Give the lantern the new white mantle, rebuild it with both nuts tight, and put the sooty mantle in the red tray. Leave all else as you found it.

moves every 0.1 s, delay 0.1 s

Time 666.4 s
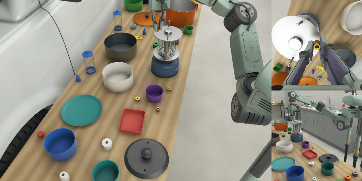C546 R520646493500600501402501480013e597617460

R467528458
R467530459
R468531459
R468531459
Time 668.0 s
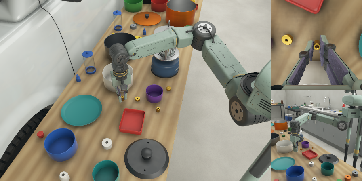C546 R479706439500600500402500480013e565638463

hold
hold
hold
hold
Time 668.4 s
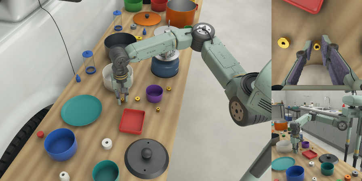C546 R479709439500600500402500480026e565640463

hold
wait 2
R500490500
R500479500500500500525
R502469502
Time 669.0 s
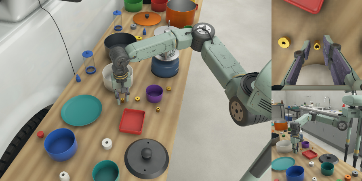C546 R479708439501600500402501480029e565639463

R505465506
R512460514
R519457521
R523457525
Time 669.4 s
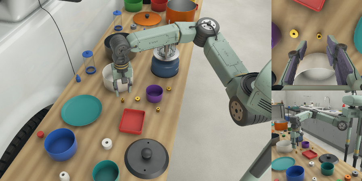C546 R481693442500600500402500480050e569633462

R525458526
R526459527
R527460529
R528462530
